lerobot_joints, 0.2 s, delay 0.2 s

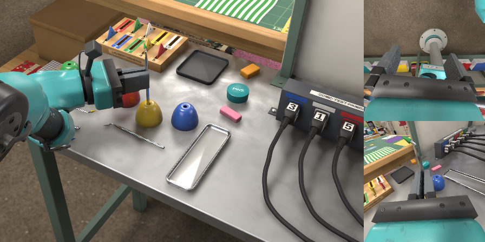R joints -19 74 79 -132 81 -37, 841 24 116, 86 -50 -2, -50 -86 0, 5. L joints -10 16 109 -23 61 23, 537 279 294, 0 0 -100, 0 -100 0, 94. Camera 329 -530 697, 55 48 -68, 67 -74 2
{"right_j1.pos": -19.1, "right_j2.pos": 73.9, "right_j3.pos": 78.9, "right_j4.pos": -131.8, "right_j5.pos": 80.8, "right_j6.pos": -37.4, "right_grip.pos": 5, "left_j1.pos": -10.4, "left_j2.pos": 16.3, "left_j3.pos": 108.7, "left_j4.pos": -22.7, "left_j5.pos": 60.7, "left_j6.pos": 22.6, "left_grip.pos": 100}

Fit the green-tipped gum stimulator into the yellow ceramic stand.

{"right_j1.pos": -19.0, "right_j2.pos": 74.5, "right_j3.pos": 78.6, "right_j4.pos": -132.0, "right_j5.pos": 80.9, "right_j6.pos": -37.2, "right_grip.pos": 0, "left_j1.pos": -10.4, "left_j2.pos": 16.3, "left_j3.pos": 108.7, "left_j4.pos": -22.7, "left_j5.pos": 60.7, "left_j6.pos": 22.6, "left_grip.pos": 100}
